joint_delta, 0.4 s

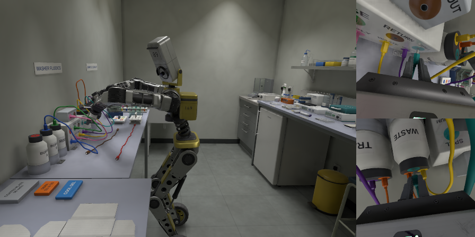R joints 101 27 -99 96 -136 68 81, 621 -74 200, 84 2 -55, -2 100 1, 14. L joints 103 32 -111 96 -108 33 -90, 577 34 115, 55 -46 -69, 2 -82 57, 14. Torso joints 381. Base. Camera 63 1418 489, -5 -97 -24, -100 4 3

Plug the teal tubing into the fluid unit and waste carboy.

R492497482500482489519487 L500487493467533487467486 T501
